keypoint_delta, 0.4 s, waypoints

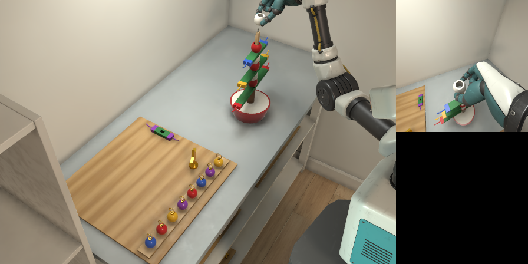R 201 660 1193, -59 79 -17, -28 0 96, 19, tips 16 23 124, 16 68 126, 6 45 63, -10 43 56, -22 42 51. Base. Camera 1074, 0 70 71, 100 0 0

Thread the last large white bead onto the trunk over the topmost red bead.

R499520505498501514507501485t502517496i502482495m500500500r500500500l500500500 B500500500
